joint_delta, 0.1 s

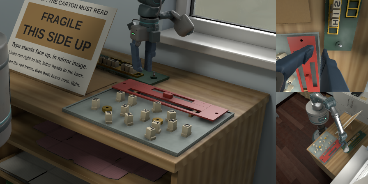R joints -1 60 82 0 37 93, 669 11 71, 1 0 -100, 100 -3 1, 26. Torso joints 349. Base. Camera -241 -1151 576, 56 74 -37, 81 -58 6

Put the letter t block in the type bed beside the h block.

R556475563499463550500 B500500500
